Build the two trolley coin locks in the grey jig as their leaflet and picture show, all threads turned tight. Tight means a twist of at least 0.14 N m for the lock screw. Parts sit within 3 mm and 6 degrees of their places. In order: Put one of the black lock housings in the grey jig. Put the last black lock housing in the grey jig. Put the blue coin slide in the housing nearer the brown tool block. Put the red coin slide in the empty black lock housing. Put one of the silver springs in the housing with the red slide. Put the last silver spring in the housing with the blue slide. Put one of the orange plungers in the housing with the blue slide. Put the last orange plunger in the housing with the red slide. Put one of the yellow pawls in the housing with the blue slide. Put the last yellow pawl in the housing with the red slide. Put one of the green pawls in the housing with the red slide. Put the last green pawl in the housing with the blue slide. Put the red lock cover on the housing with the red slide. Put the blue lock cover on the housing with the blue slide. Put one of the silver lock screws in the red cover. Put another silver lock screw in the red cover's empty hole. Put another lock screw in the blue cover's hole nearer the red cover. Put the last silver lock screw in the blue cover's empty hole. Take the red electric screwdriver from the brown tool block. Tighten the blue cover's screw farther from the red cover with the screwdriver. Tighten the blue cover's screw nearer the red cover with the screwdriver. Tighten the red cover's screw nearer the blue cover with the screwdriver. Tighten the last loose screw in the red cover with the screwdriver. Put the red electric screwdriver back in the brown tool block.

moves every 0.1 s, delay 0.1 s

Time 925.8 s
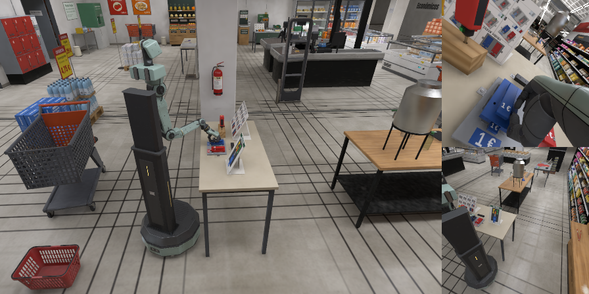C531 R479802778500600500600500500005t522539629i524573631m508554588r487549579e385745716

R499489500
R500490500t501499500i500501500m500500501
R503494499499498500500t501497500i500504500
R505497498497495500500
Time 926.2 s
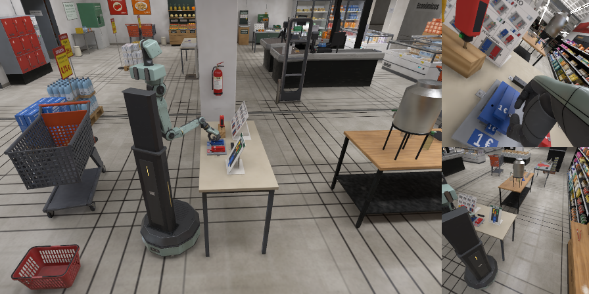C531 R479798778500600500600500500005t522539629i524573631m508553589r487549579e385745716

R508500498496492500500
R510500497496490499500
R512500496495488499500
R514499496494486499500
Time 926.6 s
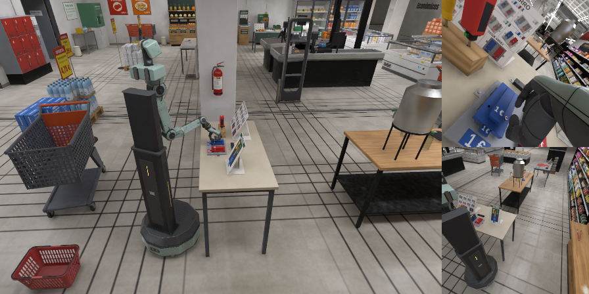C531 R482797777501600495599500512009t523537629i524577631m508553590r487549579e386745717

R515499496494484498500
R515500495494484498500
R516500494494484497500
R516500494494483497500
